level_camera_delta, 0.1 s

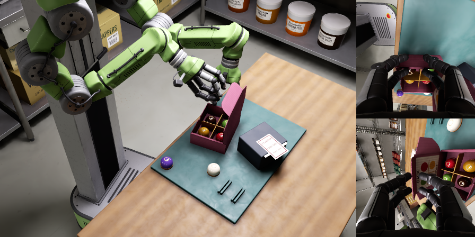R 121 883 931, 76 56 -33, -51 83 23, 14, tips 19 -15 147, 18 14 147, -18 14 147, -18 -16 146. L 157 1035 1041, -11 96 -25, 91 0 -41, 30, tips 19 23 147, 18 -23 146, -18 -23 147, -18 23 147. Base. Camera 1972, 0 73 68, 100 0 0

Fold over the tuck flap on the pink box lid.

R491489471513499519502t500499499i500502500m500502500r500499501 L499474506501500500495t500495500i500502501m500503501r500497501 B500500500
